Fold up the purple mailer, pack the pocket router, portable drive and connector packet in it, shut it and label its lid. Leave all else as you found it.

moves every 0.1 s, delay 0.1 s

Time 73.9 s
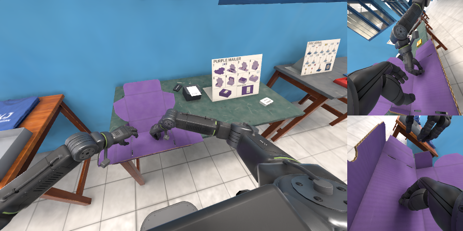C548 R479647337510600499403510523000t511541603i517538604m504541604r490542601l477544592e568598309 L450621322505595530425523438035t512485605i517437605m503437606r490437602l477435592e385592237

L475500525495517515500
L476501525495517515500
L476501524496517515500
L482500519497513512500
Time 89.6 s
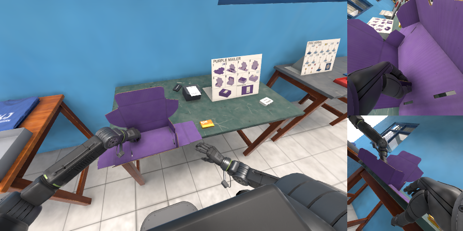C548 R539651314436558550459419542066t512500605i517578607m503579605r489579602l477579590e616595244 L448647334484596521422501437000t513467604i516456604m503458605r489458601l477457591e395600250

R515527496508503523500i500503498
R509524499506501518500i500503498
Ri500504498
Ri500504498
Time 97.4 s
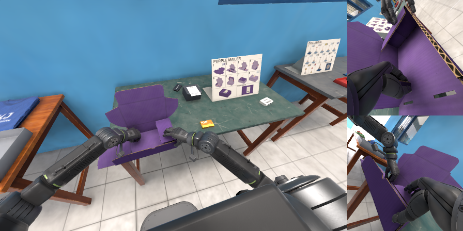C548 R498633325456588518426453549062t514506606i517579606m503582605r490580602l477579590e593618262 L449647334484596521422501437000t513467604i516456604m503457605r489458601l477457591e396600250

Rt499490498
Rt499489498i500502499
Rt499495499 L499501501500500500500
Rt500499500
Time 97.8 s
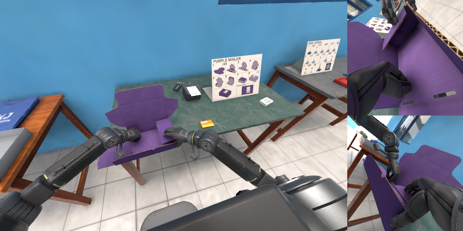C548 R499632325456588517426454548072t513497604i517580605m503582605r490581602l477581589e593617263 L448647334484596521422501437000t513467604i516456604m503457605r489458601l477457591e396600250

Rt500502500
Rm500498501
Rt500502500 L500501500
Rt500499500i500501500m500499501l500501500
R502501500500498497500t500497500i500503500m500501500r500503500l500502499
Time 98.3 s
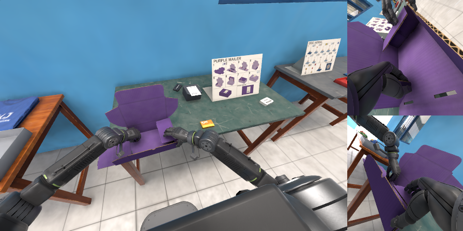C548 R499632325456588517426454548071t513498604i517581605m504581605r490581602l477582589e593617262 L449646333484596521422501437000t513467604i517456604m503457605r489458601l477457591e396600249

R504502501500495494500m500502500
R506503502500492491500l500502499
R507503503499491490500
R507504503499489488500t500496500i500503500m499504501r500504500l500503498
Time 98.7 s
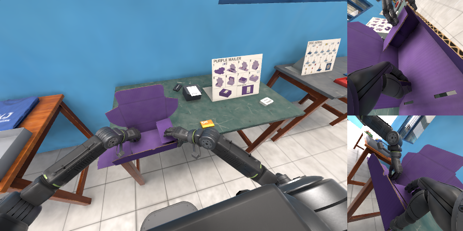C548 R501633325463592514418461542077t513495604i518584605m504585605r490584602l477584588e595614267 L449646333484596521422501437000t513467604i517456604m503457605r489458601l477457591e396600249

R507504504500487486500m498504501
R505503503500489488500i500503500
R503502502
hold
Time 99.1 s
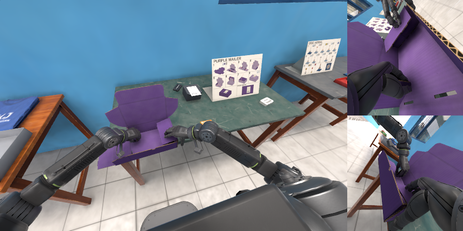C548 R502634326473596510410471532081t512491604i518587605m503590606r490588602l477586586e596610274 L449646333484596521422501437000t513467604i517456604m503457605r489458601l477457591e396600249

hold
Rm499498500
Rm499497500
R500502502499498500500t500503501i500498501m500495500r500497500l500499501 L500502499t502474487i500513494m501507496r501502500
R498503506499492499500t500507502m500498501l500498501 L500504499t503468482i500517492m501509495r501503499
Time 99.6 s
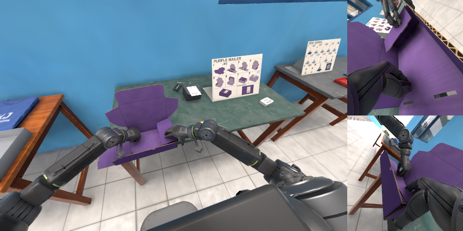C548 R503634326473596510410471531081t513491604i518587605m503590605r490588602l477586586e597610275 L449646333484596521422501437000t513467604i517456604m503457605r489458601l477457591e396600249

R497504511499487498500t500516503i500494502m500496501r500495500l500497502 L500506499t503468481
R495505513500484498500t501528502i500488503m500493501 L500508500i500518491m501510494
R494505514499484498500t500517502i500492502m500495501r500497501 L499509500
R494505511499487497500t500502500i500498500m500499500r500497501l500499501
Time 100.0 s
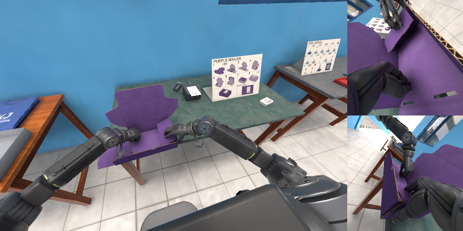C548 R501636330474596504405473515056t513513607i518579607m503584606r490583602l477584588e594608282 L449647334484596522422501437000t513466604i516457604m502458605r490459601l477457591e396601250

R494505509499490497500t500491499i499503499r500499500l500498501 Lt505467480i500516492m502509495
R494505507500492496500
R495506506500492496500
R496505507500492495500r500499500
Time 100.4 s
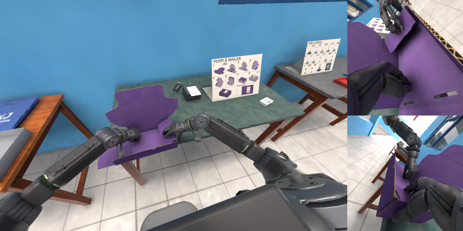C548 R500637332477597502403476507065t513504606i518580607m503586606r490583602l477582589e590608287 L449646334484596522422502437000t514466604i517457604m503458605r490459601l477457591e396601250

R496505506500492494500
R497505506500491493500
R498506506500491493500
R498506506500490493500r500499500
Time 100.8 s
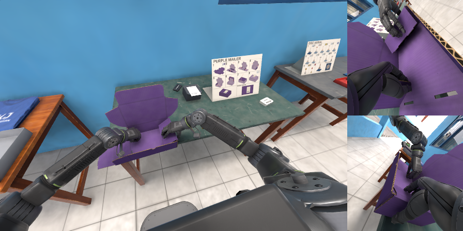C548 R499638334483599500402483497066t513504606i518580607m503586606r490582602l477582589e586607291 L449646334484596522422502437000t514466604i517457604m503458605r490459601l477457591e396601250

R498505506500490493500
R498505506501490492500
R499505506501490493500e490491516
R500506506501491494500e494489515
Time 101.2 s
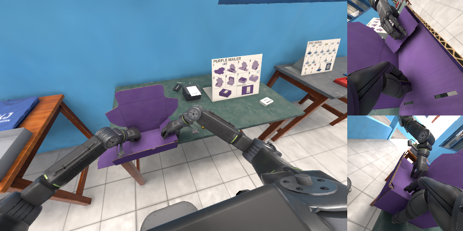C548 R499640336491600499402491484067t513504606i517580607m503586606r490581602l477582589e582606296 L449646334484596522422502437000t514466604i517457604m503458605r490459601l477457591e396601250

R501506505501493495500e496489514
R502507505501494496500e497490511
R502507504501494496500e497491510
R502507504501494496500e497491509
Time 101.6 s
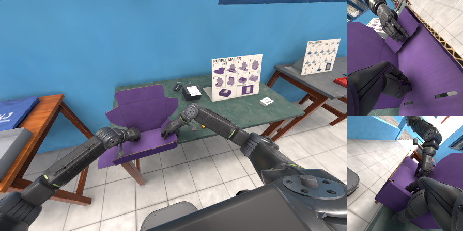C548 R499642337495600499403495478067t513504606i518581607m503586606r490581602l477582589e581602300 L449646334484596522422502437000t514466604i517457604m503458605r490459601l477457591e396601249

R502506504501495497500i500501500e497493508 L499508499
R503505503 L499506499
R503503503500499500500 L499504499
L499502499
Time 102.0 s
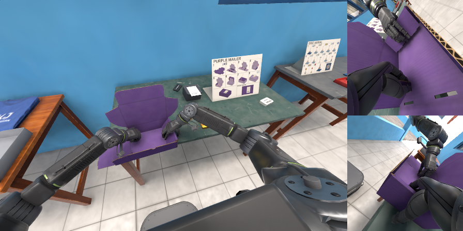C548 R500644338498600500404498473068t513504606i518583606m503586606r490581602l477582589e581601301 L449646334484596522422501437000t514466604i517456604m503458605r490459601l477457591e396600249

R503502501499500501500 L499501499
L500499499
R503501501500501502500 L500498499
R503501501 L500498499
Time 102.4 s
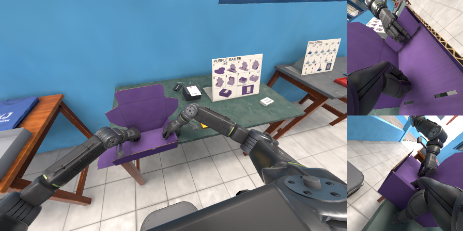C548 R501644338496600499404496473068t513504606i518583606m503586606r490582602l477582589e581601301 L449646333484596521422501437000t514466604i517456605m503458605r490459601l477457591e396600249

R503501500
R502501499500500501500 L500498499t504469481i499518490
R501500499r500498500
hold
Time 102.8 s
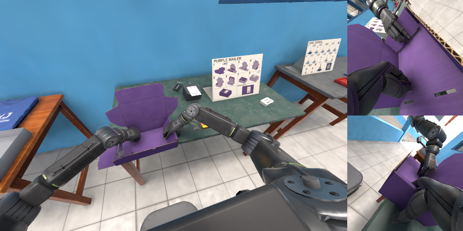C548 R501644338495600499404495474068t513504606i517583606m503586606r490582602l477582589e582601300 L449646333484596521422501437000t514465604i517456605m503457605r490458602l477457591e396600249

R500498499
Rr500499500
R500497499
hold
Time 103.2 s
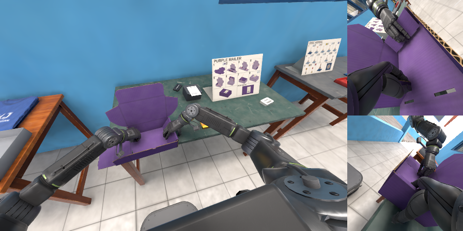C548 R501644338495600499404495474068t513504606i517583606m503586606r490582602l477582589e582601300 L449646333484596521422501437000t514465604i517456605m503457605r490458602l477457591e396600248

R501498499
hold
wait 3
Lt503469482m502511494r501504498
hold
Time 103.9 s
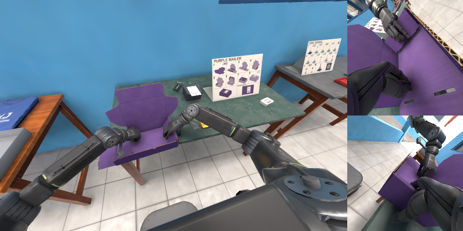C548 R502643338495600499404495474068t513504606i517583606m503586606r490582602l477582589e582601300 L449646333484596521422501437000t514465604i517456605m503457605r490458602l477457591e396600248

hold
R500499499
R500498499
R500497499
hold
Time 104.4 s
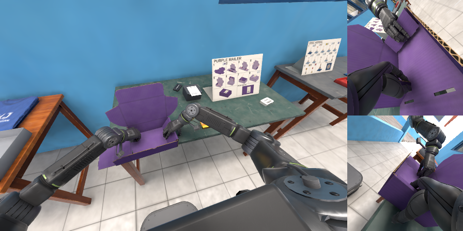C548 R501643338495600499404495474068t513504606i517583606m503586606r490582602l477582589e582601300 L449646333484596521422501437000t514466604i517456605m501458605r490458602l477457591e396600248

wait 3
R501499500
hold
Lm503511493
hold
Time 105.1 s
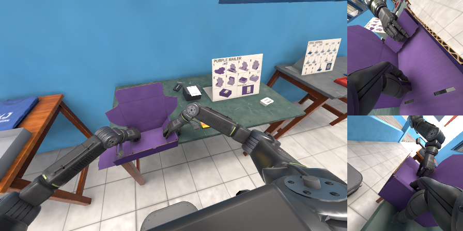C548 R502643338495600499404495474068t513504606i517583606m503586606r490582602l477582589e582600300 L449646333484596521422501437000t514466604i517456605m502457605r490458602l477457591e396600248

hold
hold
hold
hold
hold
hold
hold
hold
hold
hold
hold
hold
hold
hold
hold
hold
hold
hold
hold
hold
hold
hold
hold
hold
hold
Lt503470483
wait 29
R500500500
R499503502500499500500
R499506505500498500500
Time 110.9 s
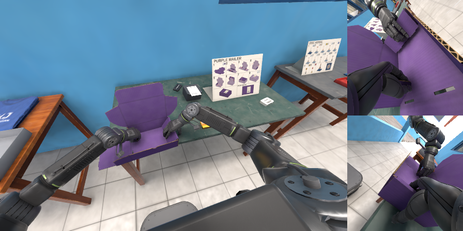C548 R501643339495600499404495473068t513504606i518583606m503586606r490582602l477582589e582600300 L449646333484596521422501437000t514466604i517456604m504457605r490458601l477457591e396600249

R500505505
R502503503
R502501501
hold
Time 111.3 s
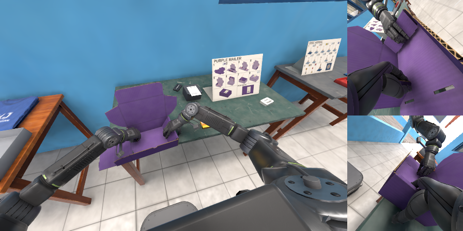C548 R502644340495600499404494472068t513504606i518583606m503586606r490582602l477582589e581601301 L449646333484596521422501437000t514466604i517456604m504458605r490459601l477457591e396600249

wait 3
R500498499
hold
R501497499
hold
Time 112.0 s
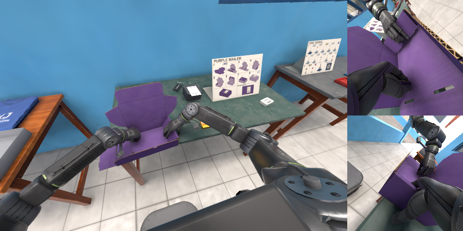C548 R502644340495600499404495472068t513504606i518583606m503586606r490582602l477582589e581601301 L449646333484596521422501437000t514466604i517456604m504457605r490459601l477457591e396600248

hold
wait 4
R500499499
R500498499e500495504
R500497499e502492506 Lt504471483i499518490r500504498
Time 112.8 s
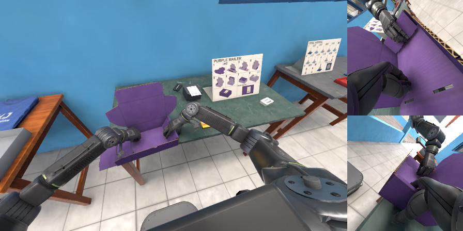C548 R502644340495600499404495472068t513504606i518583606m503586606r490582602l477582589e581600301 L449646333484596521422501437000t514466604i517456604m504457605r490459601l477457591e396600248

Re502491506
hold
hold
hold
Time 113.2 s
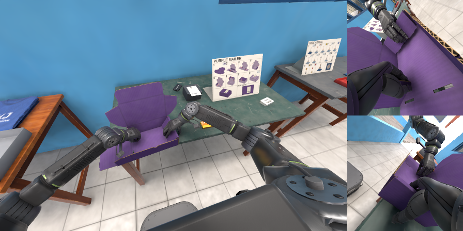C548 R502643340495600499404495472068t513504606i517583606m503586606r490582602l477582589e582598302 L449646333484596521422501437000t515466604i517456604m504458605r490459601l477457591e396600248

Lr501505497
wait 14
Lt502471483m501512492r501504498
hold
hold
hold
Lm502511493
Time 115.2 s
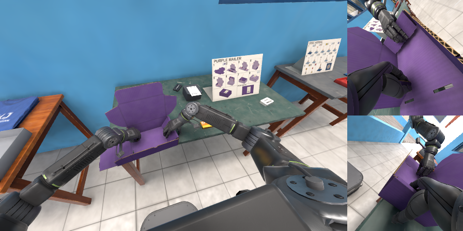C548 R502643340495600499404495472068t513504606i517583606m503586606r490582602l477582589e582598302 L449646333484596521422501437000t514466604i517456604m502458605r490459601l477457591e396600248

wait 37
R500500500500499500500 Lt502471484i499519490r500503498
R500502503500497500500
R500504506500496500500
R501504506
hold
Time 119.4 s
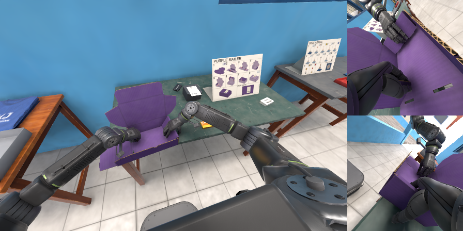C548 R502644342495600498405494469068t513504606i518583606m503586606r490582602l477582589e580598303 L449646333484596521422501437000t514466604i517456605m502458605r490459601l477457591e396600248

hold
R501500500
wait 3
R501499499
R501498499
hold
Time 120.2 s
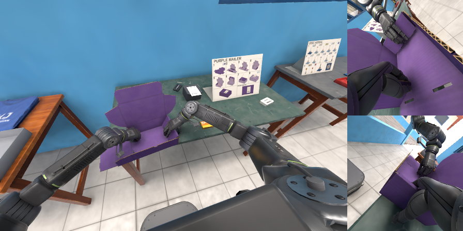C548 R502644342495600498405494469068t513504606i518583606m503586606r490582602l477582589e580598303 L449646333484596521422501437000t514466604i517456605m502458605r490459601l477457591e396600248

R500497499
hold
hold
hold
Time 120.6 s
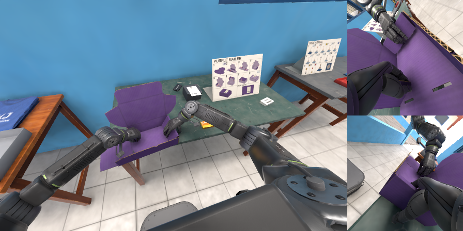C548 R502644342495600498405495469068t513504606i518583606m503586606r490582602l477582589e580598303 L449646333484596521422501437000t514466604i517456604m502458605r490459601l477457591e396600248

hold
R501500499500499500500
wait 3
R500499499
hold
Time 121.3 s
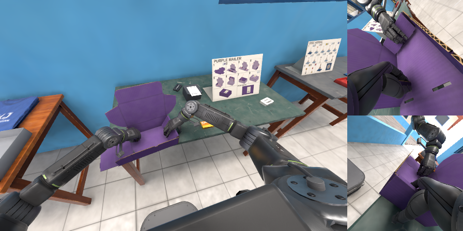C548 R502644342495600498405495468068t513504606i517583606m503586606r490582602l477582589e580598303 L449646333484596521422501437000t514466604i517456604m502458605r490459601l477457591e396600248

hold
R500498499
R501497499
hold
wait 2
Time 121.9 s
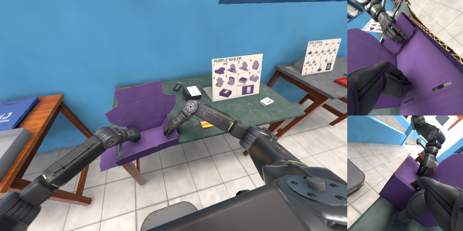C548 R502643342495600498405495468068t513504606i517583606m503586606r490582602l477582589e580598303 L449646333484596521422501437000t514466604i517456604m502458605r490459601l477457591e396600248

R500499499
hold
hold
hold
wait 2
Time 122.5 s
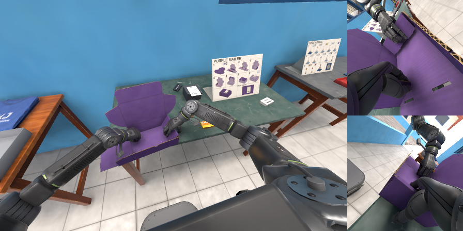C548 R502643342495600498405495468068t513504606i517583606m503586606r490582602l477582589e580598303 L449646333484596521422501437000t514466604i517456604m503458605r490459601l477457591e396600248

Lt501471484i499520489m502512492r501503499
hold
hold
hold
hold
hold
hold
hold
hold
hold
hold
hold
hold
hold
hold
hold
hold
hold
hold
hold
hold
hold
Lt502471484m501511493
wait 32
R501498500t500499500r500500501l500501500
R502497501t500494499i500502499m500502499r500502501l500503499
Rt500488498i500505499m500504500r500506501l500505497
Rt500487497i500506498r500504500l499506497
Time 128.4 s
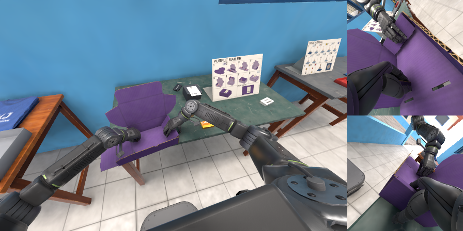C548 R502643342495600498405494468074t513499605i517584606m503587605r490585603l477584588e580597304 L449646333484596521422501437000t514466604i517456604m503458605r490459601l477457591e396600248

Ri500506498r500505500
Ri500504499m500501500r500503499
Ri500501500r500503500
Rr500501500
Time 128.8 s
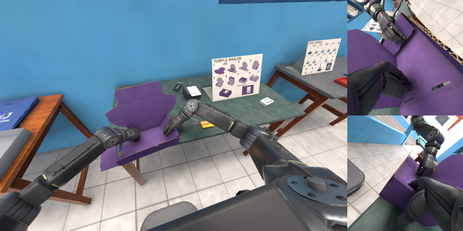C548 R502642342495600498405494468081t513490603i517590604m503590606r490590602l476588586e580597304 L449646333484596521422501437000t514466604i517456604m503458605r490459601l477457591e396600248

hold
Rm500499499
Rt500502501i500497501m500495499r500497500l500498501
R499499499m500494499e499496504
R498499499501499499500t500507502i500496501m500498501r500494500l501496502e498495505
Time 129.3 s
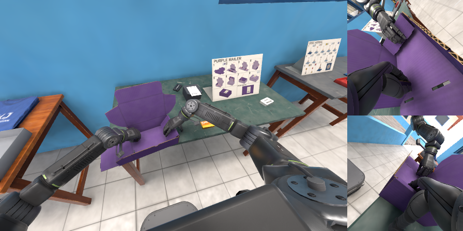C548 R502643342495600498406494468081t513491604i517588605m503588604r490588602l476586586e580597304 L449646333484596521422501437000t514466604i517456604m503458605r490459601l477457591e396600248

R497499499t500512502i500495501m500499501r500494500l500496502
R497498499501498498500t500511502i500495501m500499501
R497498499t500508501i500496501r500499500l500498501
R497498499t500505500i500496501m500498500r500499500l500498501
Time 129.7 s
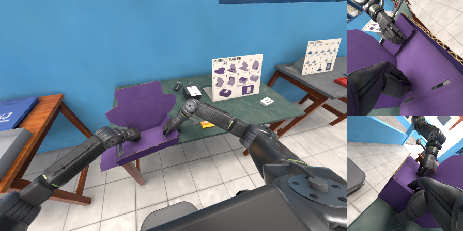C548 R501642342497600499406496466070t513503606i517584605m503587605r490584602l476583588e580596305 L449646333484596521422501437000t514466604i517456604m503458605r490459601l477457591e396600248

R497499499500499499500r500499500e496496505
R497499499500499499500m500498500e497495505
R497498499500498499500t500502500i500497501m500498501r500499500l500499501
Ri500497500m500498500r500499500l500499501
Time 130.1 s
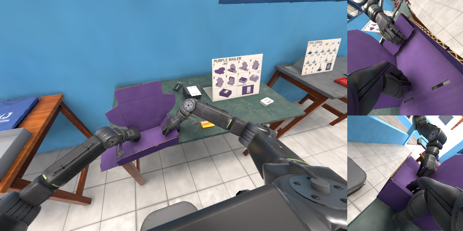C548 R500642342498600499406497465065t513506606i517582606m503585606r490583602l476581589e579595306 L449646333484596521422501437000t514466604i517456604m503458605r490459601l477457591e396600248

R498498499501498499500t500502500i500497500r500499500
R498499499r500499500
Ri500497500m500499500r500499500l500499501
Rt500502499m500498500r500499500l500498501
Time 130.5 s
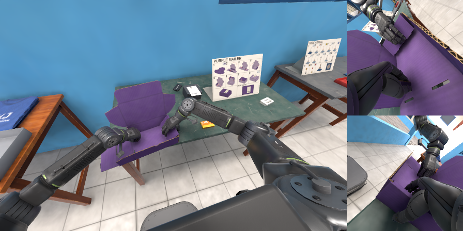C548 R500642342498600500407498463062t513507606i517580606m503584605r490582602l477580590e578594307 L449646333484596521422501437000t514466604i517456604m503458605r490459601l477457591e396600248

Ri500497500r500498500
Rt500502499i500496500m500498500l500499500
Rt500503500i500494500m500496500l500497501
Rt500504500i500494500m500496500r500498500l500497501 Lt503471484i499520488m501511494
Rt500504500i500494500m500496500l500496501
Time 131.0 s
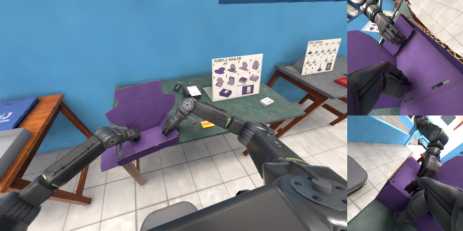C548 R499642342498600500407498463055t513511605i517577605m503579605r490580602l477576591e578594307 L449646333484596521422501437000t514466604i517456604m503458605r490459601l477457591e396600248

Rt500504499i500494500m500496500l500496501
Rt500504499i500494500m500496500r500498500l500496500
Rt500504499i500494500m500496500l500497500
Rt500504500i500494500m500496500l500497500
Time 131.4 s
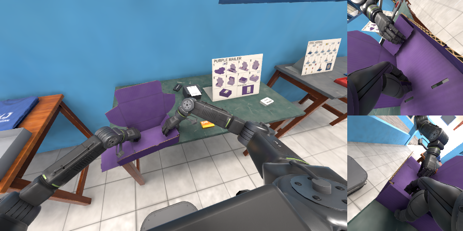C548 R499642342498600500407498463047t513514604i517573605m503575605r490578602l477571592e578594307 L449646333484596521422501437000t515466604i517457604m506458605r490459601l477457591e396600248

Rt500505500i500494500m500496500r500498500l500498500
Rt500507500i500494500m500496500l500498500
Rt501508499i500493500m500496500r500498500l500498500
R501500500t501510498i500493499m500496499r500498500l500497500
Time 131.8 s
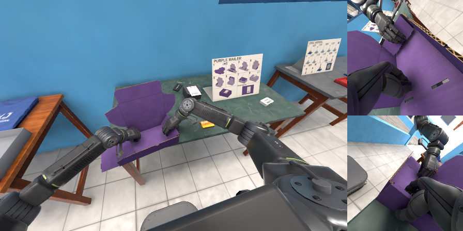C548 R500642342498600500407498463041t513517604i517569605m503571605r490576602l477568592e578594307 L449646333484596521422501437000t515466604i517457604m506458605r490459601l477457591e396600248

R501501500t501511497i500492499m500496499r500498500l500497500
R502503501t501512497i500492499m500496499r500498500l500497500
R502504502t501512498i500492500m500496500r500498500l500498500
R502504502t501512498i500491499m500496500r500498500l500498500
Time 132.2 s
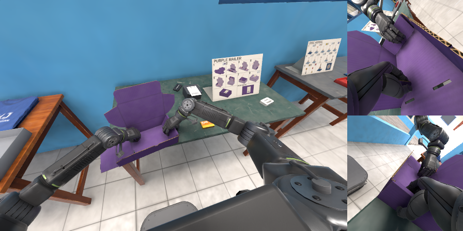C548 R500643343498600500407498463028t514524603i517564605m504566605r490573602l477565592e578594307 L449646333484596521422501437000t515466604i517456604m506458605r490460601l477457591e396600248

R502504502t500512498i500491499m500496500r500497500l500497500
R502503502t500512497i500490498m500495499l500496500
R502503501499501501500t500512496i500490498m500495499r500497500
R502502501t501513496i499489498m500495499r500497500l500497500
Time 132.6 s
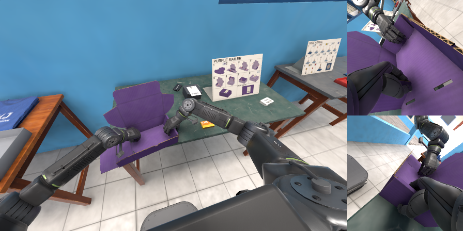C548 R501643344498600499407498464022t514528603i518561605m504563604r490571602l477562592e578595307 L449646333484596521422501437000t515466604i517456604m506459605r491460601l477457591e396600249

R503503501499501502500t501514495i499488497r500497500
R503503501t501515495i499487497m500495499r500497500l500499500
R504503501t501516494i500486497m500494499r500497500
R504504501500501501500t501517494r500497500
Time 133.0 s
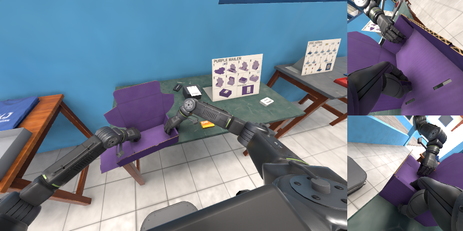C548 R501643344496600498407496464021t513529602i518561605m503563604r490567602l477562592e578595307 L449646333484596521422501437000t515466604i517456604m506458605r491460601l477457591e396600249

R504504501
Rt502518493i499484496m500492498r500497500
hold
R502503500500500500500t502519492i499482495m500491498r500496500
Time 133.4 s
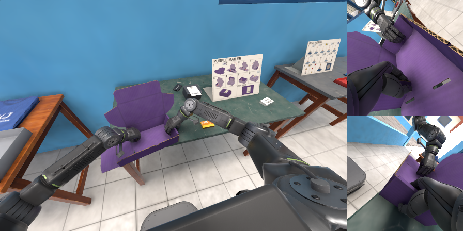C548 R502643345495600499407495465019t513530602i518561605m503563605r490564602l477562592e579595307 L449646333484596521422501437000t515466604i517456604m506458605r490460601l477457591e396600249

R502502500t502520491i499482495
R502501500t502521491i499481495m500491498r500496499
Rt502522490m500491498r500496499l500498500 Lm499511493
R502500500t503523489i500481494m500491497l501498500
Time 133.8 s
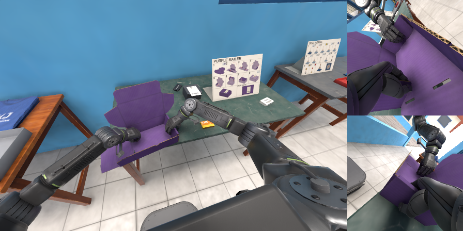C548 R502643345495600498407495464015t513531602i517558605m503560604r490562602l477561592e579595306 L449646333484596521422501437000t515466604i517456604m505458605r490460601l477457591e396600249

Rt503524488i500481494m501491497r500497500l500498500
Lm501509494
Rt503523489i499482494m501492498r500497500
Rt502519490m500495499r500497500l500498500
